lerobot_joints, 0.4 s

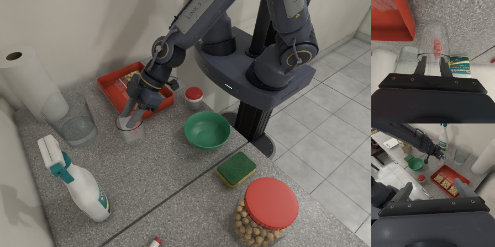R joints 16 -38 9 125 35 63 109, 293 -157 334, 55 60 -58, 74 -67 2, 110. L joints -38 42 -26 101 -64 10 71, 602 69 97, 67 -6 -74, 10 100 0, 33. Torso joints 515. Camera 711 517 579, -37 -53 -77, -80 59 -2
{"right_j1.pos": 16.4, "right_j2.pos": -37.9, "right_j3.pos": 8.9, "right_j4.pos": 124.7, "right_j5.pos": 35.3, "right_j6.pos": 63.0, "right_j7.pos": 109.5, "right_grip.pos": 100, "left_j1.pos": -37.6, "left_j2.pos": 42.1, "left_j3.pos": -26.0, "left_j4.pos": 100.8, "left_j5.pos": -64.3, "left_j6.pos": 10.2, "left_j7.pos": 71.1, "left_grip.pos": 30, "t1.pos": 514.7}

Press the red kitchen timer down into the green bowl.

{"right_j1.pos": 16.4, "right_j2.pos": -38.0, "right_j3.pos": 8.9, "right_j4.pos": 124.7, "right_j5.pos": 35.3, "right_j6.pos": 63.0, "right_j7.pos": 109.5, "right_grip.pos": 100, "left_j1.pos": -36.1, "left_j2.pos": 38.4, "left_j3.pos": -22.0, "left_j4.pos": 101.1, "left_j5.pos": -62.2, "left_j6.pos": 14.2, "left_j7.pos": 67.0, "left_grip.pos": 30, "t1.pos": 514.7}
